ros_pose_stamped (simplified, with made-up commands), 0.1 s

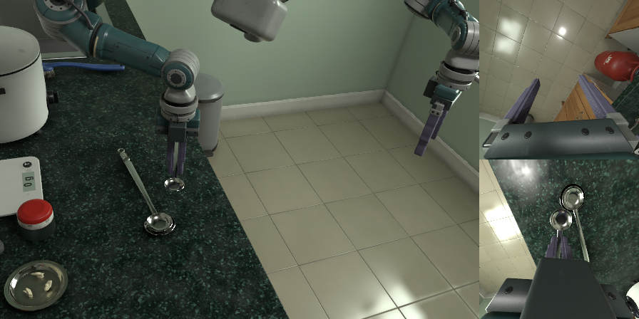R 250 -211 94, 0 0 -100, -31 -95 0, 7. L 390 297 189, 6 -1 -100, 52 -85 4, 80. Camera 932 -430 720, -68 37 -63, 37 92 13
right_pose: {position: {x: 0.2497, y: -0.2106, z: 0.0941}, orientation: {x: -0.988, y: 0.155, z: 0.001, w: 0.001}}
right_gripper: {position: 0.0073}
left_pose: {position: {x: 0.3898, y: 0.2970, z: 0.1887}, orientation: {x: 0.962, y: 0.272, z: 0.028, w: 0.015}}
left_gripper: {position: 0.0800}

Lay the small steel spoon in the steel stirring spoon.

right_pose: {position: {x: 0.2546, y: -0.2198, z: 0.0938}, orientation: {x: -1.000, y: 0.015, z: 0.001, w: 0.001}}
right_gripper: {position: 0.0003}
left_pose: {position: {x: 0.3898, y: 0.2969, z: 0.1887}, orientation: {x: 0.962, y: 0.272, z: 0.028, w: 0.015}}
